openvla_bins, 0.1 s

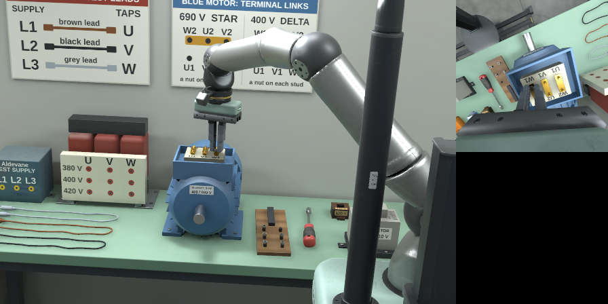R -29 -14 1691, -4 94 33, -94 -14 31, 9. Camera 800, 4 -94 -34

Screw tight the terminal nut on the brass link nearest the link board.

128 128 128 126 171 143 0
